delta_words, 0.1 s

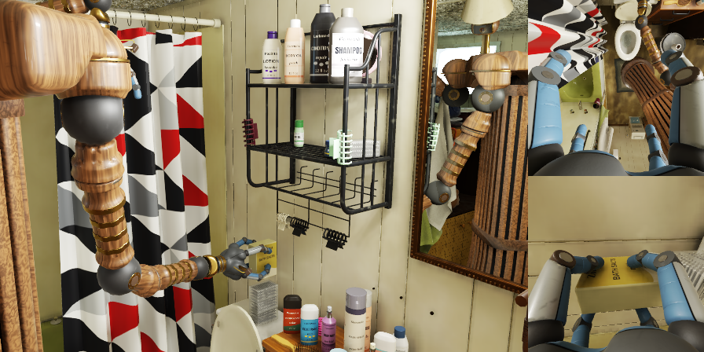R -7 646 1664, 79 10 61, -49 70 51, 65, tips 0 -43 177, 42 -2 177, -2 42 177, -42 3 177. L -503 35 1489, 0 100 0, 99 0 -13, 195, tips 0 110 179, 110 0 179, 0 -110 179, -110 0 179. Camera 1701, 0 20 98, 100 0 0

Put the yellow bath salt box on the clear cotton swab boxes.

R left 1 down 10 tipaway 0 close 15t499514494i483514493m515481492r517485493 L down 10 near 1 tipaway 0
